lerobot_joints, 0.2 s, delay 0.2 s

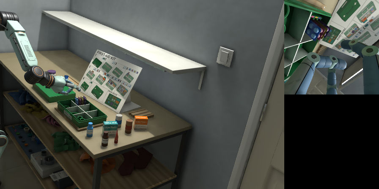R joints 75 64 68 86 65 -130, 356 -621 124, 89 -2 -45, 45 2 89, 38, tips 0 22 118, 26 15 147, -26 15 147. Torso joints 286. Base. Camera -393 -2008 779, 62 69 -38, 77 -62 14
{"j1.pos": 75.0, "j2.pos": 64.4, "j3.pos": 67.6, "j4.pos": 85.8, "j5.pos": 65.1, "j6.pos": -129.8, "grip.pos": 27, "thumb_x.pos": 0.0, "thumb_y.pos": 21.6, "thumb_z.pos": 118.4, "index_x.pos": 25.8, "index_y.pos": 15.0, "index_z.pos": 146.8, "middle_x.pos": -25.6, "middle_y.pos": 15.1, "middle_z.pos": 147.1, "t1.pos": 285.5, "forward.pos": 0.0, "left.pos": 0.0, "turn_left.pos": 0.0}

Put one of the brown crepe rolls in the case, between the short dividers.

{"j1.pos": 75.0, "j2.pos": 64.5, "j3.pos": 67.4, "j4.pos": 85.7, "j5.pos": 65.1, "j6.pos": -129.7, "grip.pos": 27, "thumb_x.pos": 0.0, "thumb_y.pos": 21.5, "thumb_z.pos": 118.0, "index_x.pos": 26.0, "index_y.pos": 14.9, "index_z.pos": 147.3, "middle_x.pos": -25.9, "middle_y.pos": 15.4, "middle_z.pos": 147.2, "t1.pos": 285.5, "forward.pos": 0.0, "left.pos": -9.4, "turn_left.pos": 0.0}
